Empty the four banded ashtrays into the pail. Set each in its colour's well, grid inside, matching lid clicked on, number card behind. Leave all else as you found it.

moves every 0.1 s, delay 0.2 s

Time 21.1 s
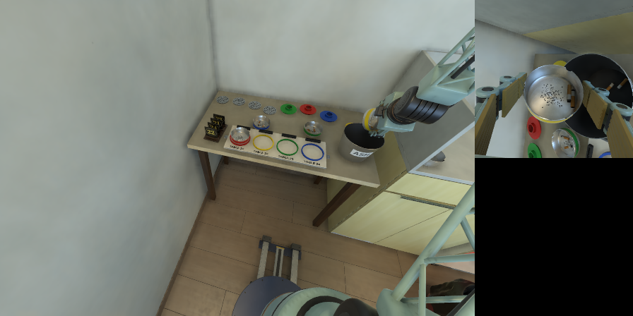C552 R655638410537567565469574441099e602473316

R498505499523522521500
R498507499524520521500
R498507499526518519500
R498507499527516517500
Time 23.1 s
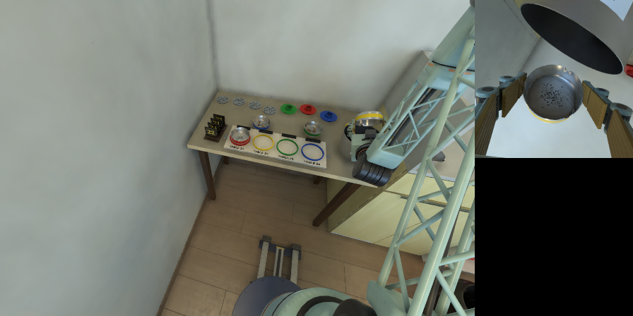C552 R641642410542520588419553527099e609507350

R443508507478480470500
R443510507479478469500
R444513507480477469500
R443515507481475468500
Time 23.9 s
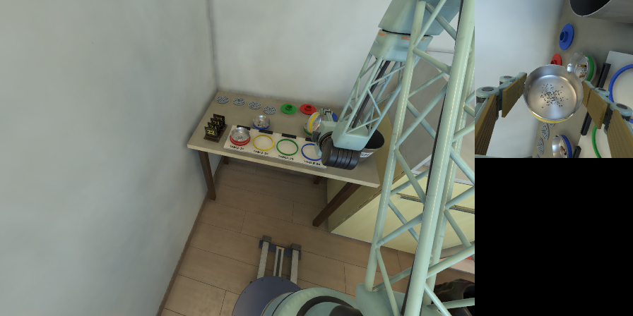C552 R590651417518545588512587453099e574495351

R443519507486469469500
R443519506487468469500
R443519506489467469500
R443519506490466470500
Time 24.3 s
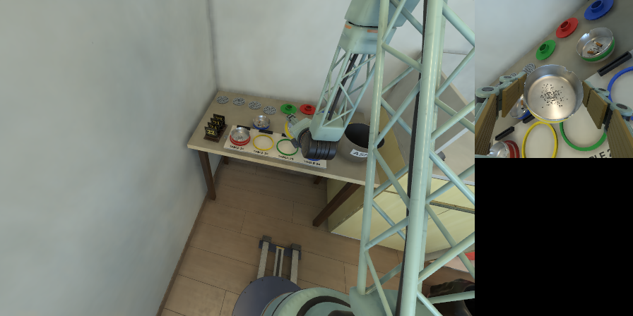C552 R565660419506557582571555456099e558494351

R446519506491467472500
R456520504493472478500
R469522503495479485500
R485521502497488492500
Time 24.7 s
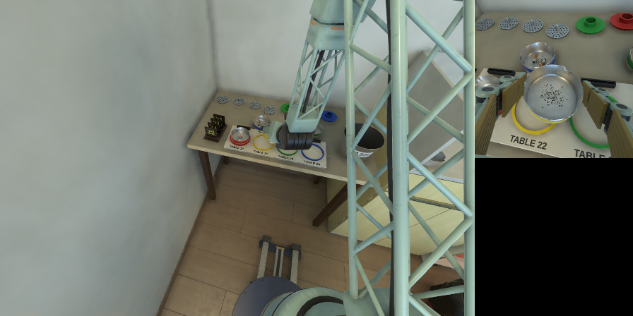C552 R541669422497567574599510495099e543495352

R496518500
R501511500
R501505500
hold
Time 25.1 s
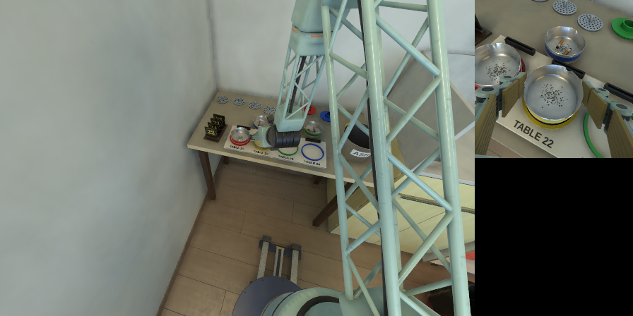C552 R535678423493571570600499510099e541500356

hold
hold
R500502500
R500504501
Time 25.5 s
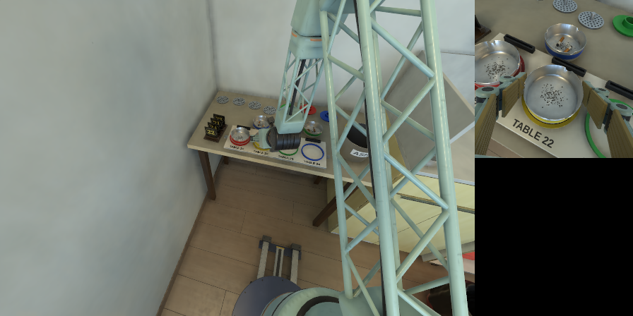C552 R535678423493571570600500510099e541500356

R500503501
R500502500500500500511
hold
hold
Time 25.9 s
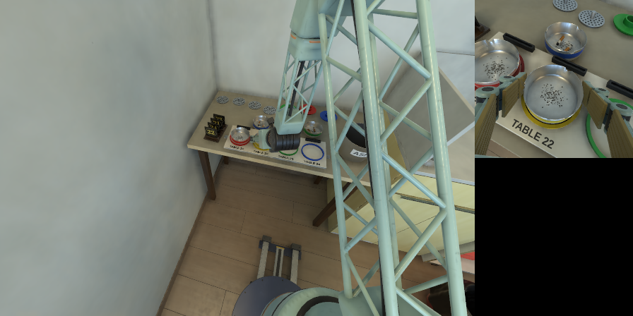C552 R535679423493571570600500510099e541502358

R500501500500500500500
R500500500
hold
R500497500
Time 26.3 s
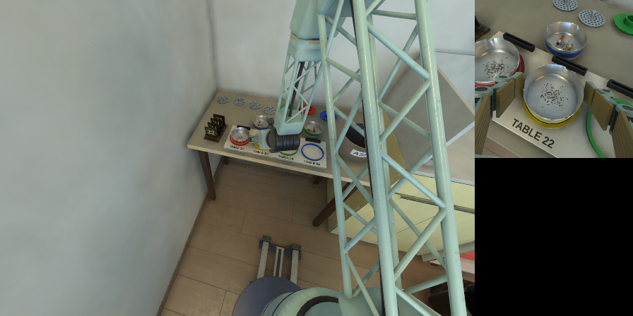C552 R535680423493571570600500510110e541502358

R500486500
R500474502
R501471513
R501476528500501500506
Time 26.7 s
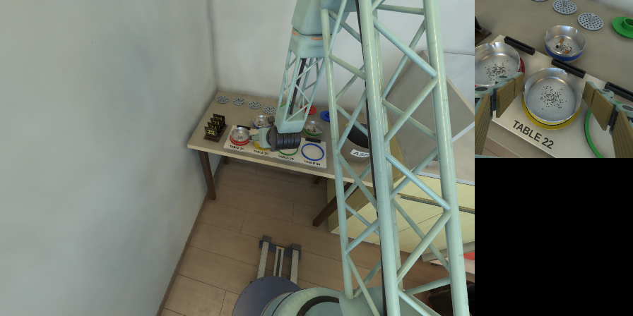C552 R535674423493570571600500510110e542497353

R502489546
R502499556500501500500
R502504551
R501502536500501500500
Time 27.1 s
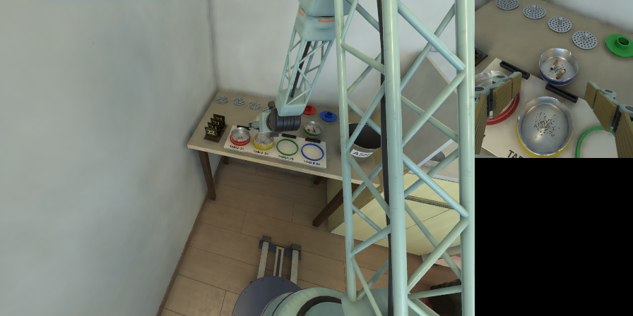C552 R536668441494571570600500508116e543494351

R501500518
R500501506
hold
hold
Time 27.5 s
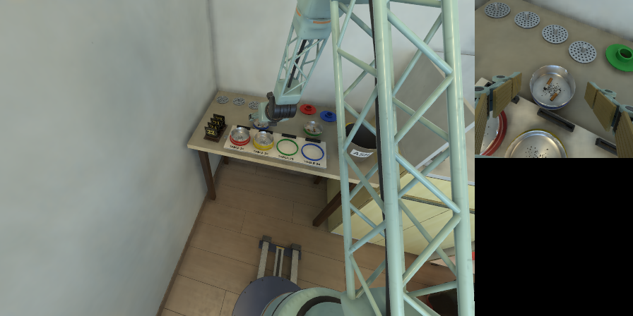C552 R536669451495571570600500508116e544497354

hold
hold
R499507506
R499514512
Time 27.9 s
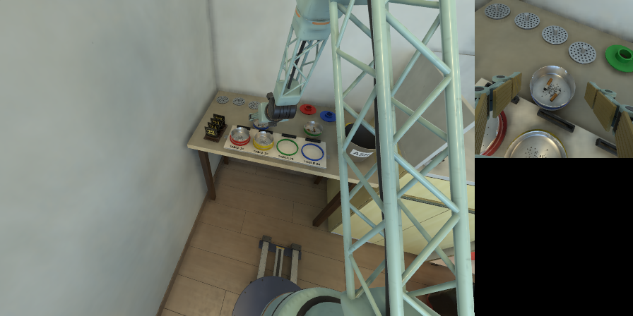C552 R536669451495571570600500508116e544497354

R498523520
R498527521
R499525516
R500518507
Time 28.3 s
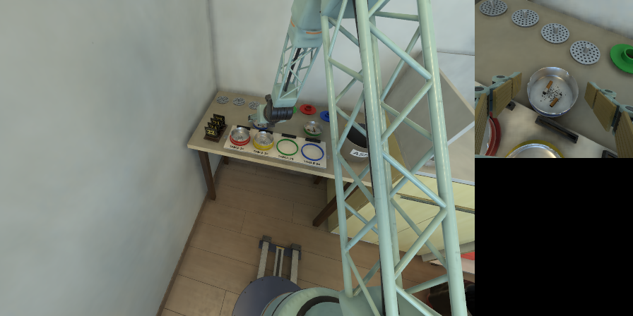C552 R535678459495571570600500508116e543506361

R500508501
hold
hold
R500500500500500500472
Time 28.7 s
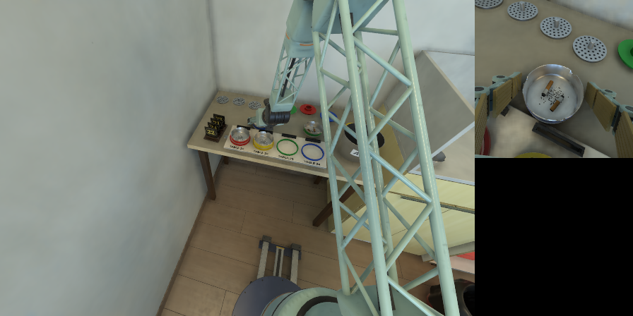C552 R535683461495571570600500508116e543511364

hold
hold
R500499500
hold
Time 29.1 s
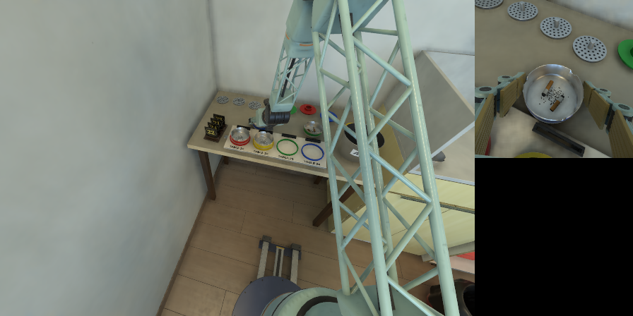C552 R535683461495571570600500508100e543511364

hold
hold
R501489500
R504477499500501501500
R518467494500505503500
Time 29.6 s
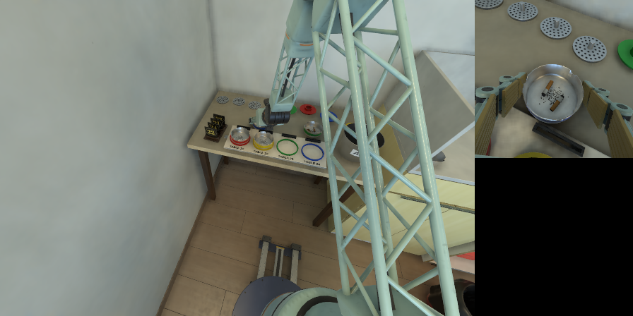C552 R535681461495571571600500508099e543509363

R534466491499510506500
R546469489499513508500
R552474488500515509500
R555477487500516509500
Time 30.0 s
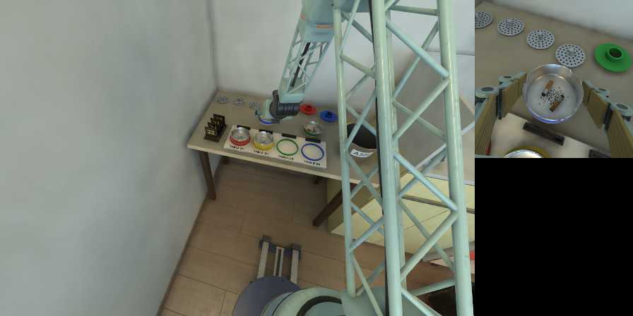C552 R548667457498571571599508494099e551497354

R556478487500517508500
R556479486500518508500
R555479485501518508500
R555480483501518508500
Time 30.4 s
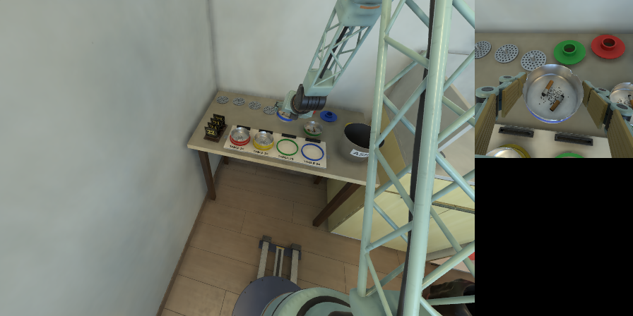C552 R573657451505571571593523471099e564488346

R555481482501517509500
R555483480501518509500
R555484478501518508500
R554486476502518508500
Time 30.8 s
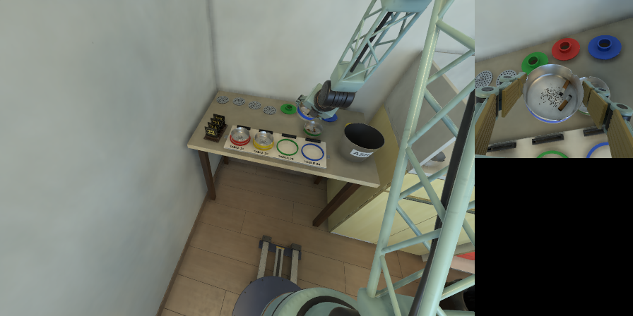C552 R597648443513571570578537449099e576481337

R554487475502518508500
R553489473502518508500
R552491471502518508500
R553492469503519507500
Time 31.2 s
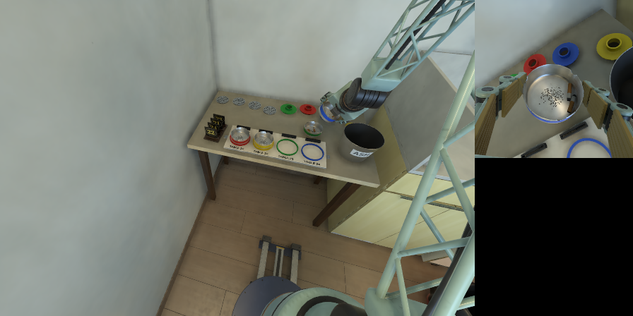C552 R620643432520571568556548433099e587476327

R552492469503519507500
R552492469503519507500
R550492470503518507500
R540494476502514506500
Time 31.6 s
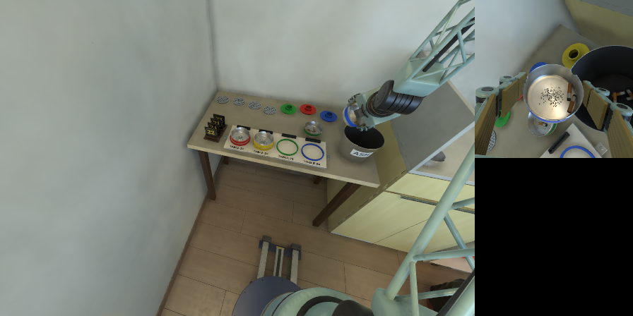C552 R643639418529570565530558424099e596472319

R527497484501510503500
R513499493501506501500
R504499499
hold
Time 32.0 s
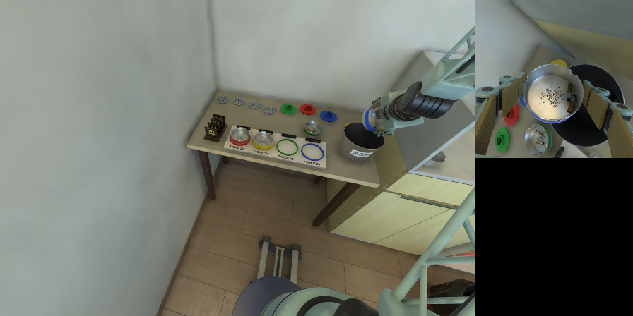C552 R656637410534571562513562422099e602471314

R499500501499500499500
hold
R500500500
R500500500501501501500
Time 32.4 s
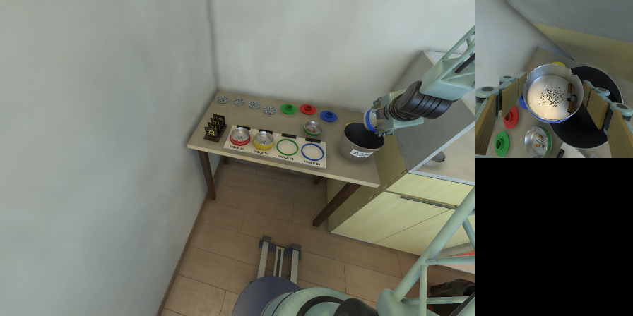C552 R655637411535571561514561422099e601471314

R500501499505507506500
R499502499509514512500
R498503498513520517500
R498503498516523520500
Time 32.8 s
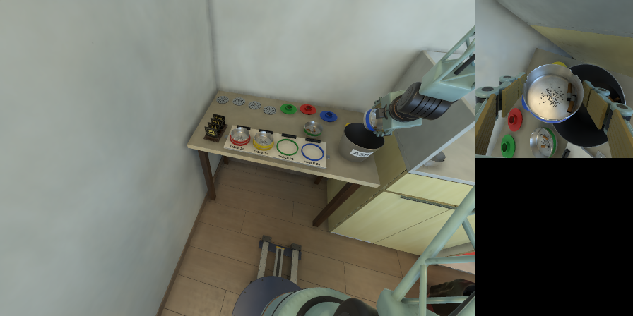C552 R655637410535570563499567426099e601471314

R498504498518524521500
R498505499519524522500
R498505498521523522500
R498505499523522521500
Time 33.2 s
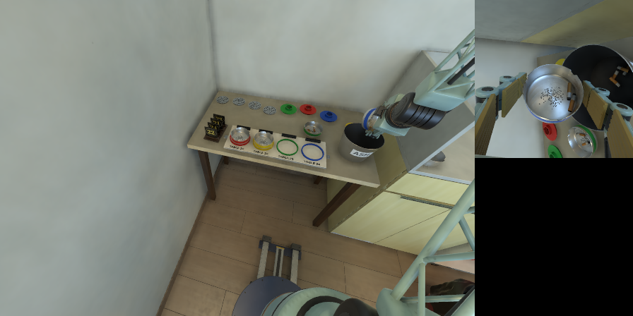C552 R654639409537564567452575455099e603474318

R497507499524520520500
R498507500526518519500
R499507499528516517500
R499507500528512514500
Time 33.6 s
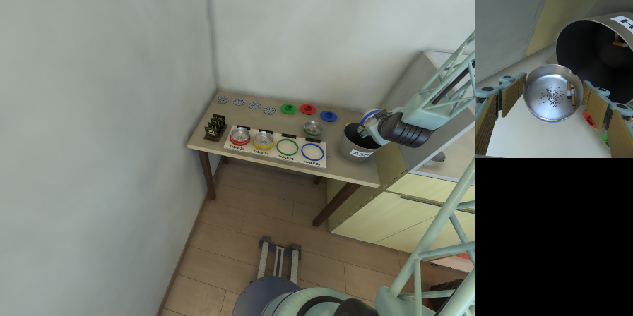C552 R653641409542551575422563501099e608482326

R498507501527509511500
R499507501526507509500
R499507501525504506500
R500506501521502503500
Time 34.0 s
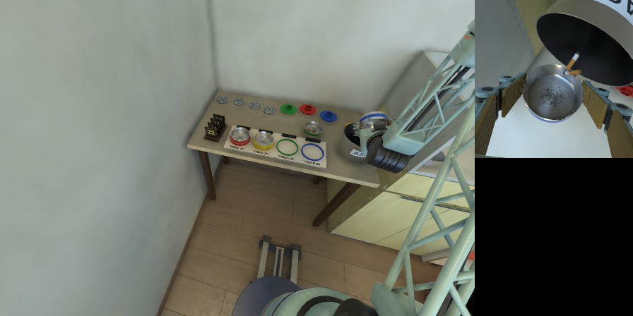C552 R653644409546529584414538534099e616502342

R500503501512501500500
hold
R500500500501500499500
hold
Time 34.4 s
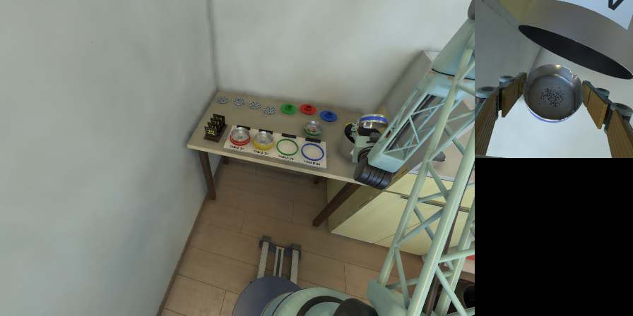C552 R652646409547514587414529542099e621517351

hold
R493491499494498493500
R484484499487495485500
R475483498480492478500
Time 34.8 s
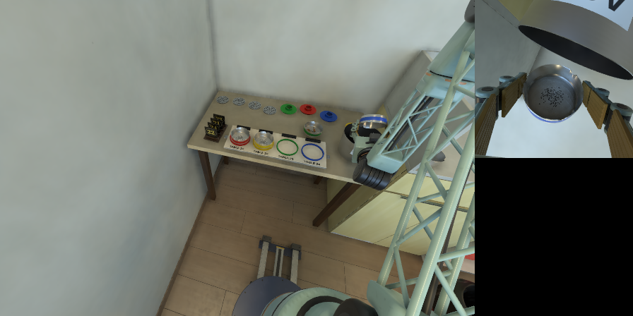C552 R651645409547514587415534540099e620516350

R471488499475489473500
R469491499474487470500
R469493498475485470500
R470496498476484470500
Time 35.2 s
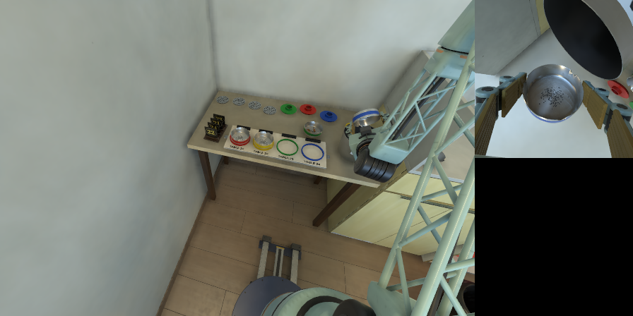C552 R639639409542526587434574510099e608499344

R471500498476483471500
R472504499476482471500
R474508498477480471500
R474511498478479471500
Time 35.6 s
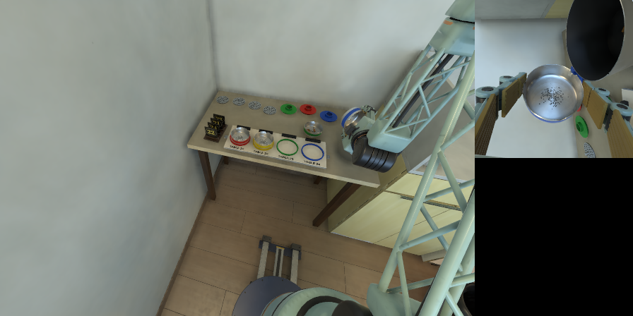C552 R627638408535539585478592467099e597487337

R475514498479478472500
R475517498479477472500
R477519498480476472500
R477521499481475473500
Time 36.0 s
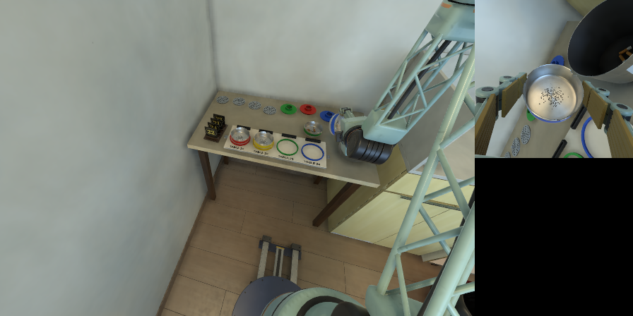C552 R615645407528551581533574441099e590483335

R477523499481474473500
R477526498482473474500
R477528498483472475500
R480533498484473477500
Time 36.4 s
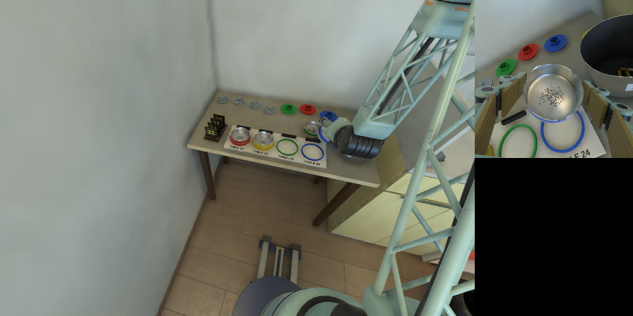C552 R605655406522563575579533449099e585484338

R484541498488479483500
R490544499492486489500
R496535500
R498520500499499499500
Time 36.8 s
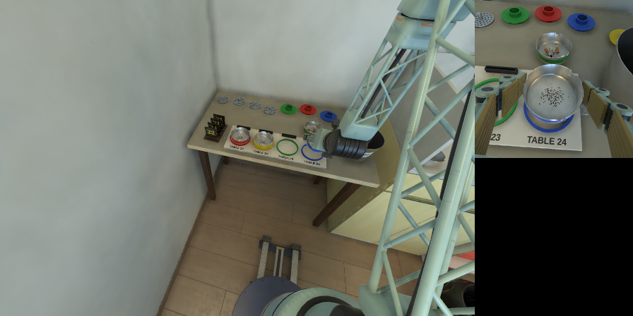C552 R598672405518570569597501475099e584495348

R499509499
R500504500
hold
hold
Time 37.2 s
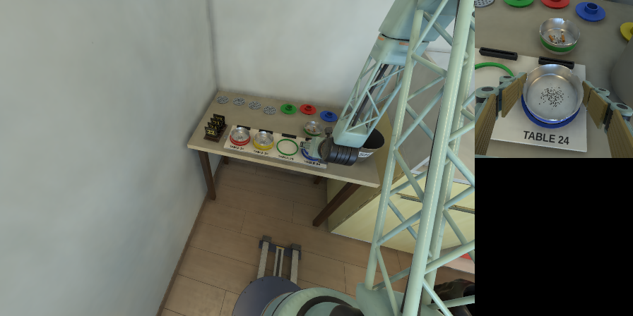C552 R598678406518571569597500475099e584501353

hold
R500502500
R500504500
R500504500
R499502500500500500511
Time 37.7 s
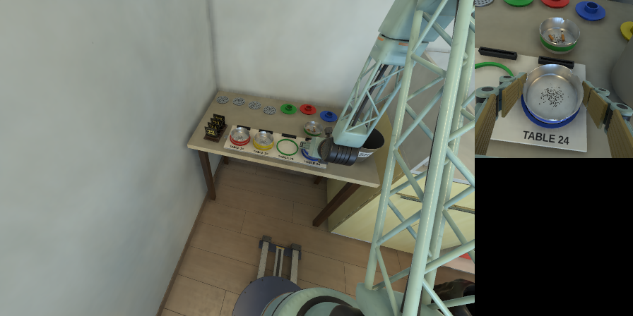C552 R598679406518571568597500475099e584501354

hold
R500500500
hold
R500498500
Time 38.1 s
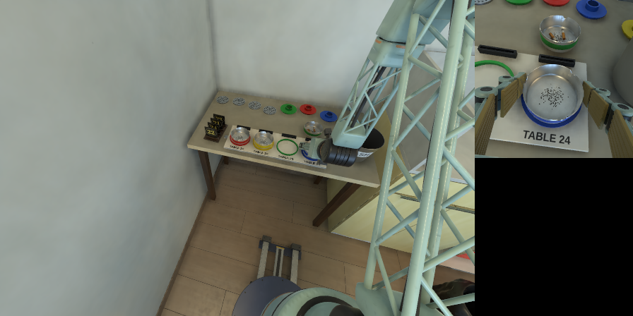C552 R598680406518571568597500475110e584502354

R500489500
R500479501
R503473510
R506472523500500500506
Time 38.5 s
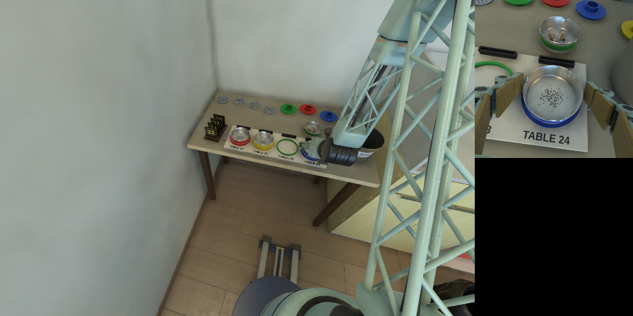C552 R598677406518571569597500475110e583497351

R510479538
R513488550
R515496556
R513499552
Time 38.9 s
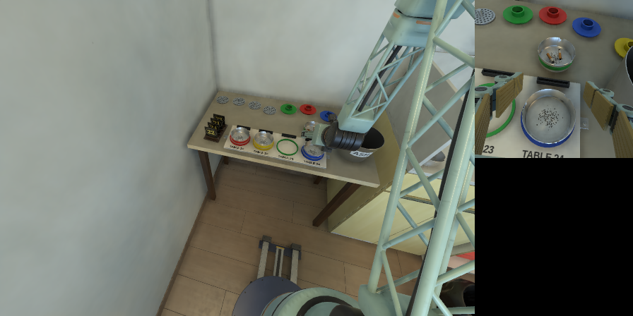C552 R601666418518571568597500475116e582490345

R509504536
R505509519
R502508507
R501504502
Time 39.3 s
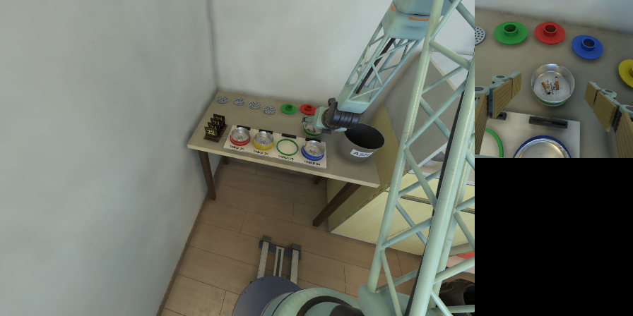C552 R606667437517572568597500475116e583494348

hold
hold
R501507506
R503514512
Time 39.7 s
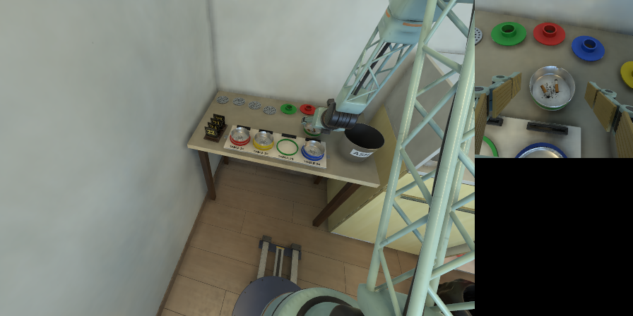C552 R606669439518571568597500475116e584495349

R505524519
R506527522
R504525516
R502518507
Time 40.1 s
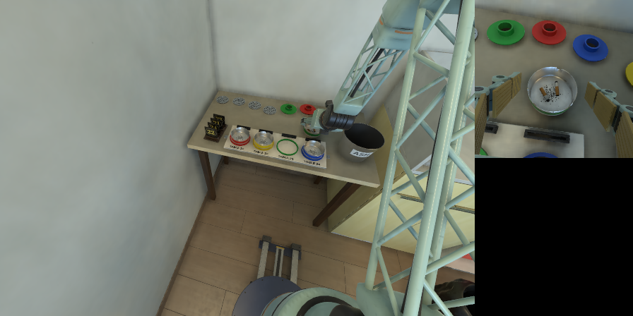C552 R608676445517571568597500475116e585504356

R501508501
R500503500
hold
R500500500500500500472
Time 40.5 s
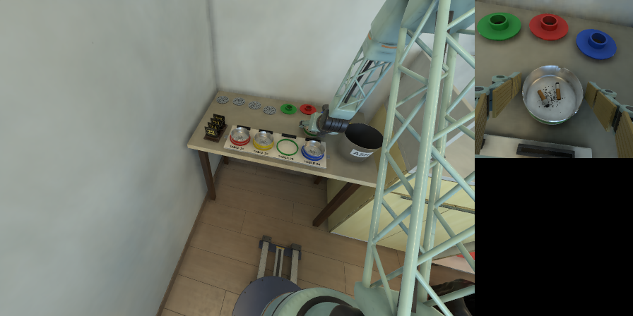C552 R609683448518571569597500475116e586509359

hold
hold
hold
hold
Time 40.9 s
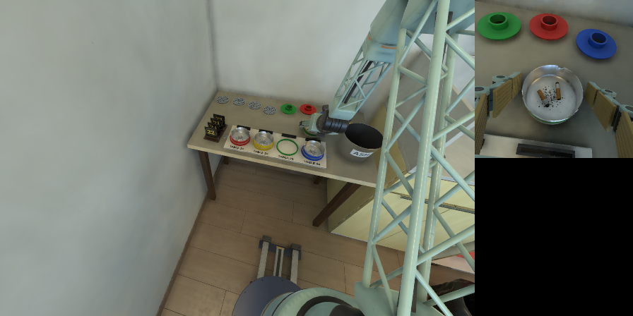C552 R609683448518571569597500475105e586509359

hold
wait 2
R500489500
R500476500
R500459500
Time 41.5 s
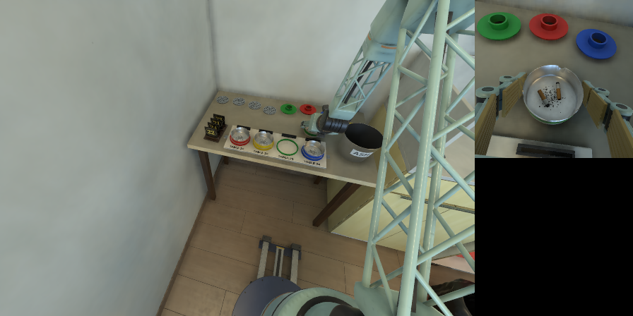C552 R609682448518571569597500475098e586508358

R501447499500501501500
R508443493500505504500
R517447487501510508500
R528457479503516512500
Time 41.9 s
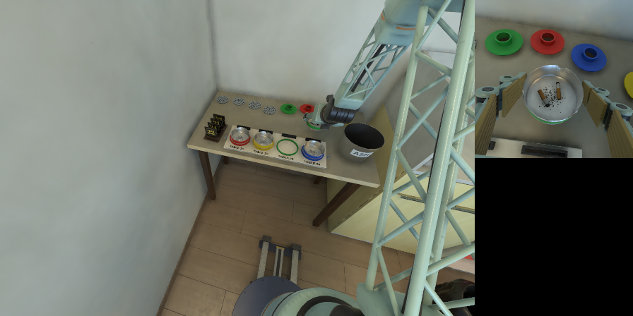C552 R609663447518570569596501474098e584491345

R536465472505521515500
R542475468506524517500
R545482466507527518500
R546488465507528518500
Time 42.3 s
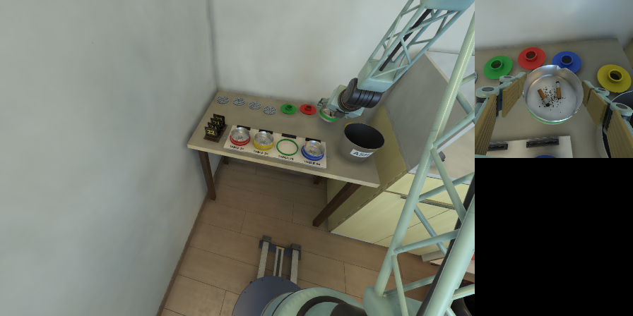C552 R622645437521571567584522450098e589478330

R547490465507529518500
R547493464507529518500
R545493466507528517500
R536494473506522513500
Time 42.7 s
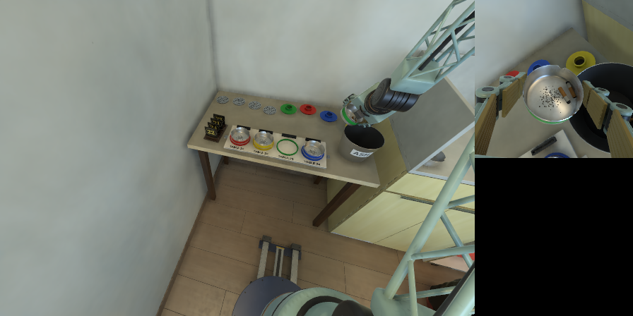C552 R642640421528571565547549426098e597473319

R524497481504516508500
R513499491502509503500
hold
hold
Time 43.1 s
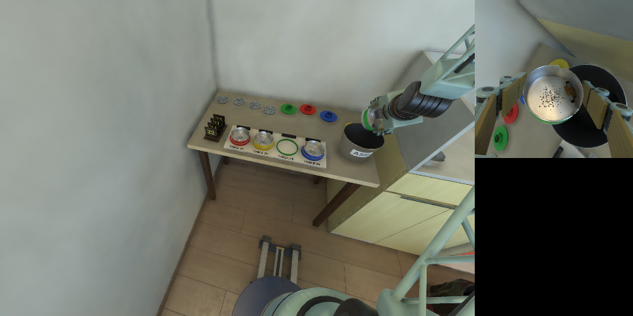C552 R656637411534571562514561422098e602471314

hold
hold
hold
R499501499505507506500
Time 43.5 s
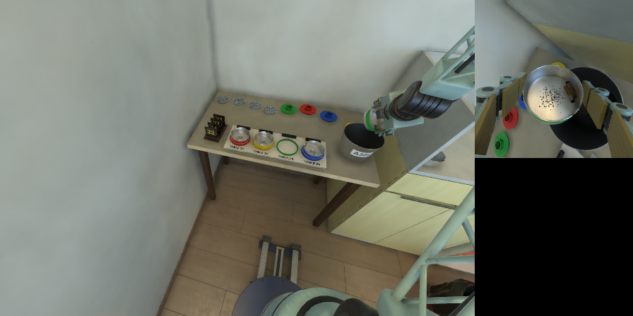C552 R656637411535571561514561422098e601471314

R499502498509515513500
R498503498513520517500
R498504498516523520500
R498505498518524521500
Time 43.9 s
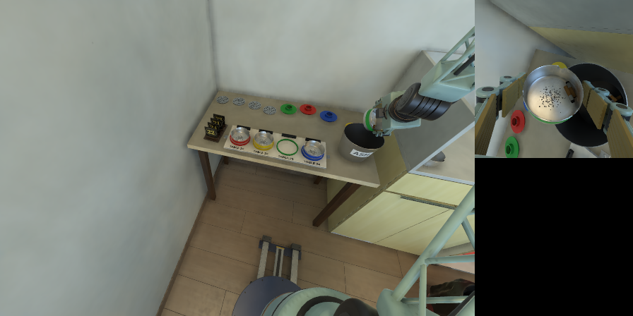C552 R656638410535569563494569428098e602472315

R498505498519524522500
R498505498521523522500
R498505499523522521500
R498507499524521520500
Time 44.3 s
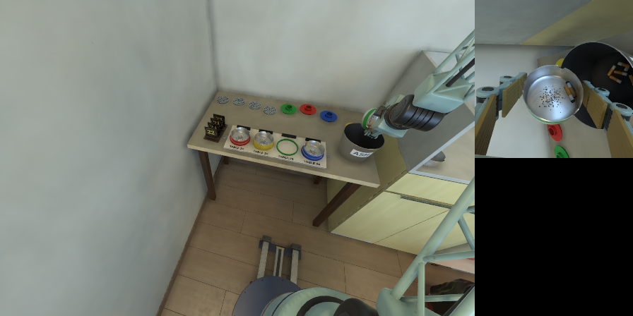C552 R655640409538563568447575460098e604475319

R497507500526518519500
R498507500527516517500
R499508501528512514500
R499507501527509511500
